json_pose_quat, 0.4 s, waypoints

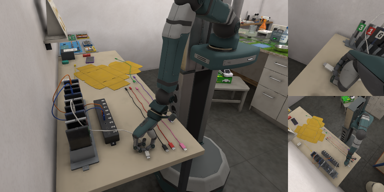R 274 -497 -4, 36 0 -93, -12 -99 -4, 0, tips 18 37 106, 19 52 107, 7 44 71. Base. Camera 733 -693 556, -79 33 -51, 38 92 0
{"arm": {"position": [0.274, -0.497, -0.004], "rotation": [0.011, -0.981, 0.062, -0.183], "gripper": 0.000, "thumb": [0.018, 0.037, 0.106], "index": [0.019, 0.052, 0.107], "middle": [0.007, 0.044, 0.071]}, "base": [0.000, 0.000, 0.000]}

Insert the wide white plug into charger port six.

{"arm": {"position": [0.275, -0.497, 0.001], "rotation": [0.011, -0.981, 0.062, -0.182], "thumb": [0.019, 0.044, 0.102], "index": [0.020, 0.046, 0.104], "middle": [0.007, 0.044, 0.068]}, "base": [0.000, 0.000, -0.001]}
